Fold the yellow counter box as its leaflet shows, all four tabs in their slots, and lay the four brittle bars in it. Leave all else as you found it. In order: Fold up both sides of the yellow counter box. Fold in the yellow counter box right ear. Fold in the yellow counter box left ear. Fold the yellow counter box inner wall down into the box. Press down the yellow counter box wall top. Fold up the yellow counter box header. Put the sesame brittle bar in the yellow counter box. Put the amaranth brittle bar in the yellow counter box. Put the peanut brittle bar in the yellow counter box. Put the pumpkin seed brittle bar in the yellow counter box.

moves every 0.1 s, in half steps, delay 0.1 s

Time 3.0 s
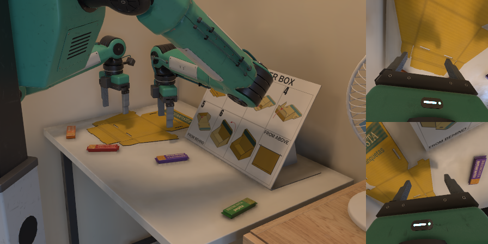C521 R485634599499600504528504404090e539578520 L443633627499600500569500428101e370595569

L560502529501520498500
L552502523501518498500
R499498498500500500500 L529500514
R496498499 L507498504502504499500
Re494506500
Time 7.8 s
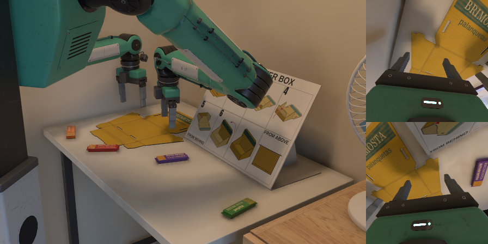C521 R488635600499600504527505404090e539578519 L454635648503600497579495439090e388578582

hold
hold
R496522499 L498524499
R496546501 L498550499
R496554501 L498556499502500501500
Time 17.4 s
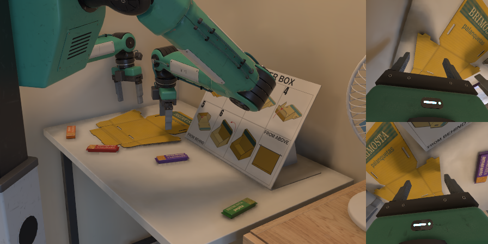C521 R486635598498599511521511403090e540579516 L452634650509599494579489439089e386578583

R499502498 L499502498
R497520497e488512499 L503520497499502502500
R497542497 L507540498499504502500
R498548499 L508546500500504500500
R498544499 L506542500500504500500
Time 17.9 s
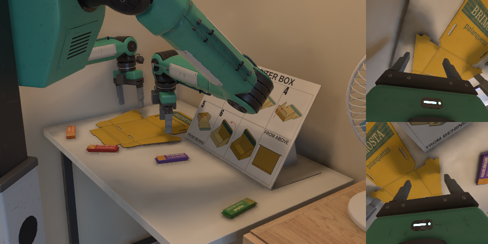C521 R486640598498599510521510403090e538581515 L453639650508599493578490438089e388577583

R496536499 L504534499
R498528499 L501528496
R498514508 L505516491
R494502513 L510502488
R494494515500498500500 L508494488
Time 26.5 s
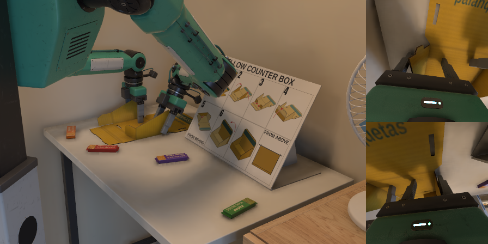C521 R479648614457586473554500416057e519578541 L456649646499600502553502415079e392578580

R497518497 L497496497
L484492489500500500490
L460490478497500497500
L440492471491498493486
L433494466490498493500
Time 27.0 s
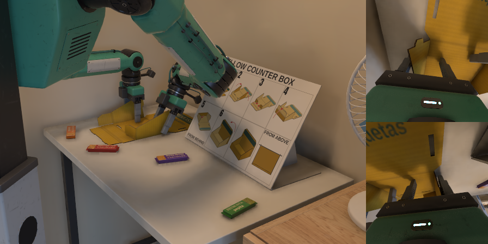C521 R479648614457586472554500416059e519578541 L452648643499600501553501415069e386583578

L435496467490500493490
L438496468489500495500
L444496472489500495492e444524486
L447496473491500495500e447520487
L463492469489500495500
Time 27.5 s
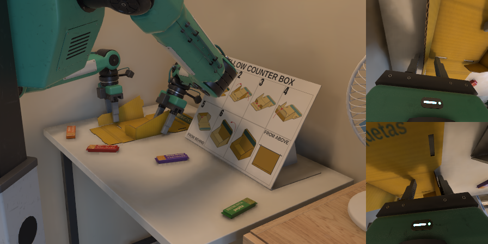C521 R479648614458586472554500416059e519578541 L436646634506600492553490416040e368593572

L487484457484500491500
L508480457484500489500
L519482464488500492500
L526484474
L534486483
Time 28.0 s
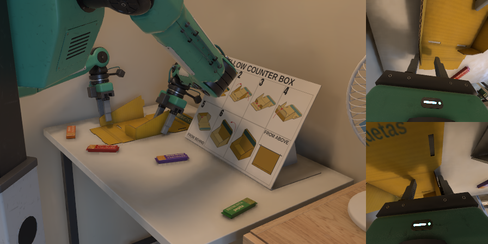C521 R479648614458586472554500416059e519578541 L433643624513597481552477418041e363597568

L540490491
L543492502502500501500
L540496511503500503500
L536498520503500503500
L526504526504500501500
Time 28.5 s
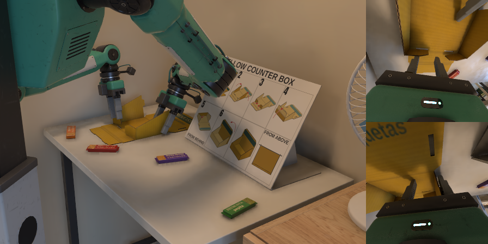C521 R479648614458586472554500416059e519578541 L443640623512598481553478418040e371595569

L519506528506500502500
L511506526
L506504523
L498504501504500501500
L490500468511500505500
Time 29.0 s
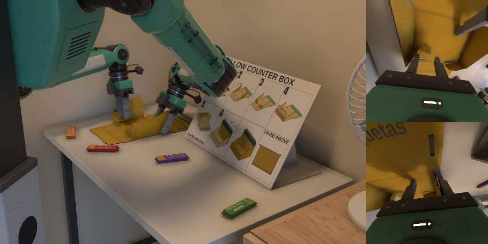C521 R479648614458586472554500416059e519578541 L448642629510598484553481417040e377590573

L477486448512500508500
L463464448510500507500
L444458457509500507515
L427470471507502506500
L421486480507502506519
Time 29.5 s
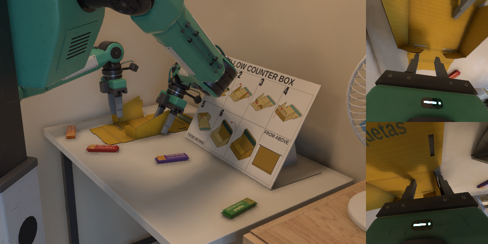C521 R479648614458586473554500416059e519578541 L441636619504600494554492416052e367598566

L421498484507504504500
L427504486507504504513
L433504487507502506500
R497518495497502497500 L453502491505502505500
L478502496
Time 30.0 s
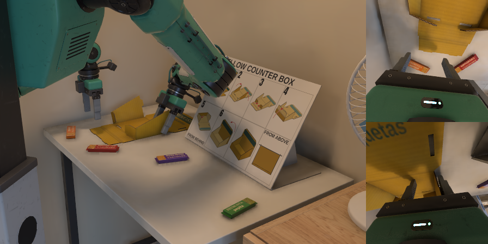C521 R479648614458586473554500416059e519578541 L422634614500600501552501414085e349602561

hold
hold
hold
hold
L498500501
L499502504
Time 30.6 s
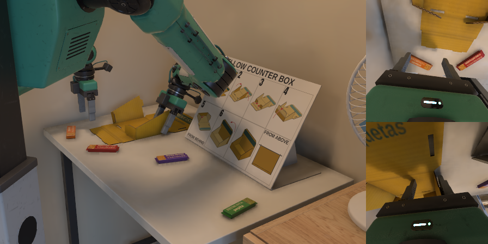C521 R479648614457586473554500416059e519578541 L419635613499600501551502414085e347602560

hold
hold
hold
L500526500
L502550501501500498500
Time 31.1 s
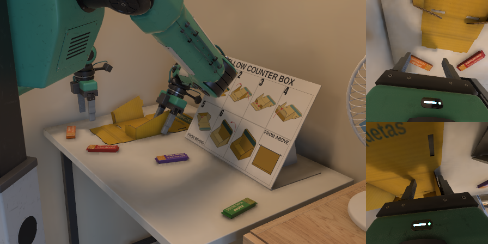C521 R479648614457586473554500416059e519578541 L419635614499600502551502414085e347602560

L501558498
L501552498
L500544500
L502534501
L505520504
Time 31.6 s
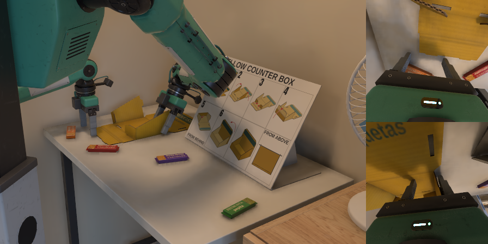C521 R479648614457586473554500416059e519578541 L419649614499600502551502414085e346604557

L509506507
L510506507
L512504510
L509502507
L509498507
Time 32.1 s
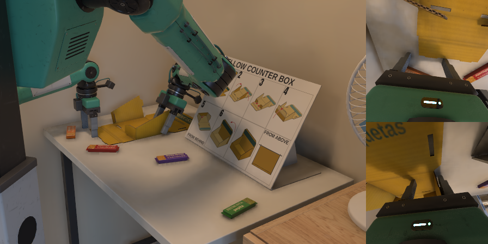C521 R479648614457586473553500415059e519578541 L420650614499600500550500413085e348603558

L509494507
L509490507506496493500
L509486505520496472500
L509482505534496447500
L509480505542496433500
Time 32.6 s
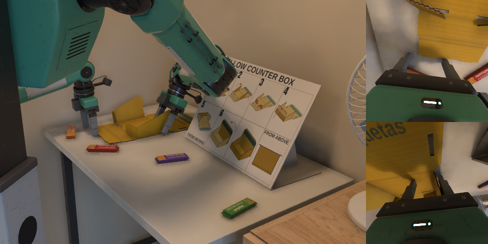C521 R479648614457586473553500415059e519578541 L421649615511599509550502414084e344604555

L509480507542498431505
L513488512540498439500
L521492521533498449510
L529498529519500470500
L532500534507500490500
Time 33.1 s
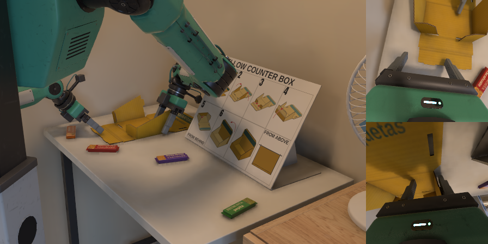C521 R480648614457587474553500415060e520578541 L425646618557572538552503415100e326608534

L527492530499500502500
L517488519493500510500
R491518493 L515480519488500520500
R488516497495498496490 L519474520484500527500
R488518497 L523474521476500539500
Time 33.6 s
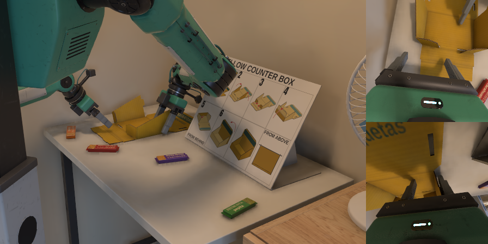C521 R479648615457586474553500415059e519578541 L432643625551578535552504415100e334608542

L527474522467500549500
R494518492 L529468523462498545500
L531468523460496539500
L529480521463500527500
L526496518468502516500
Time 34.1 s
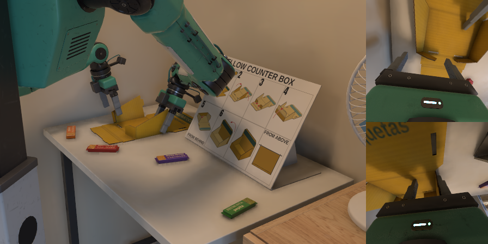C521 R479648615458586473553500415051e518578542 L439635632518598507553496415100e357599566

L523510515472502511500
L523514513476500510476
L520510504482500503500
L515504492487500496465
L510502486488500492500
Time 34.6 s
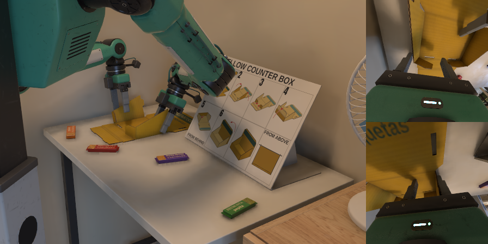C521 R479648615457586473553500415051e518578542 L445637634510598485553482417066e374588577

L508504486490500493500
L507504491
L504506495500500500500
L503510497507500504500
L501512498512496508500
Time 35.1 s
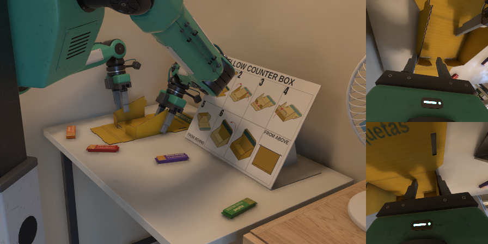C521 R479648615458586473553500415051e519578542 L447638633512597481553477418051e375588577

L492508506516482511500
L482504512517464513500
L473500513518440518500
L471496506519420522500
L476496495514406525500
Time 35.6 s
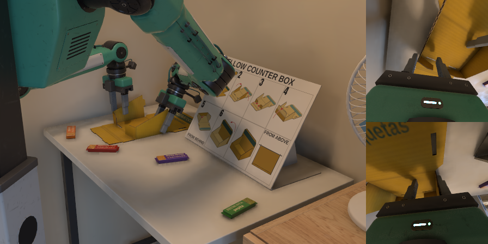C521 R479648615457586473553500415051e518578542 L443639635502600498579498439050e374591574

L483496485508396523500
L494500476503394513500
L502504471500396500500
L504510472503404488500
L502512480507420483500
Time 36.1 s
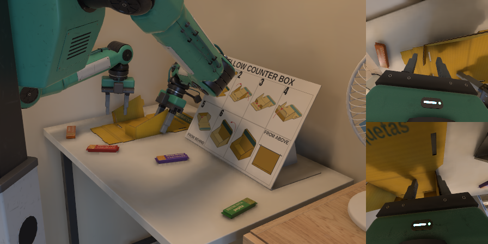C521 R479648615457586473553500415051e518578542 L441639630491600498596509527050e383595565

L501514490507452483500
L499514498506484487493
L499518502
L498524501500500500500
L500526500499500504500
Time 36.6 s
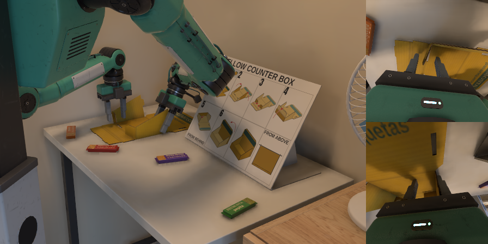C521 R479648615457586473553500415051e518578542 L442644628502600501584498554043e383600555

L500522500499500504500
L498512499
hold
hold
L505474495
